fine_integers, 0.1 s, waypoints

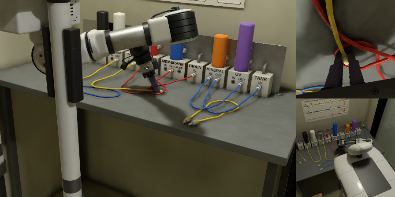R 682 -93 20, 23 -37 -90, 84 54 -1, 12. Base. Camera -470 -717 479, 81 46 -36, 51 -86 4
68157,-9333,2033,13062,24081,-3073,1205,0,0,0

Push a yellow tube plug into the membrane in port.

68129,-7058,5782,13015,24031,-3069,0,7,-21,2
